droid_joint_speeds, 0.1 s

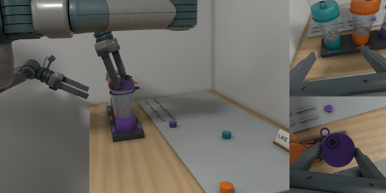R joints 86 64 -85 144 -95 107 162, 390 -355 211, 4 -26 -96, -99 -14 0, 95. L joints 39 26 -65 124 29 -54 23, 528 -105 132, 43 -75 -50, -87 -50 0, 128. Torso joints 798. Base. Camera -540 -792 427, 90 34 -26, 33 -94 -7

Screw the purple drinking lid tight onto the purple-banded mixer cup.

[-0.02, -0.04, -0.03, -0.01, -0.02, 0.06, 0.07, 0.34, 0.00, 0.00, 0.00, 0.00, 0.00, -0.01, 0.00, 0.00, 0.000, 0.000, 0.000, 0.00]
